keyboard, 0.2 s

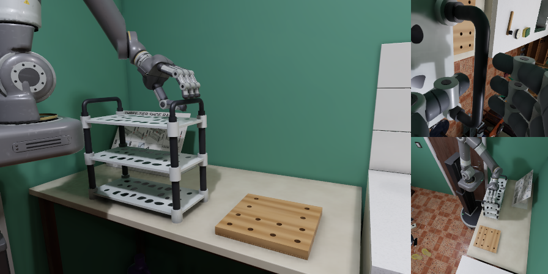R -63 52 839, 69 62 -38, 54 -79 -30, 25, tips 0 -25 176, 30 24 178, 0 24 178, -30 24 178. Camera 410, 0 20 98, 100 2 0

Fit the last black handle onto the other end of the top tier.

> a7 r7 w3 z8
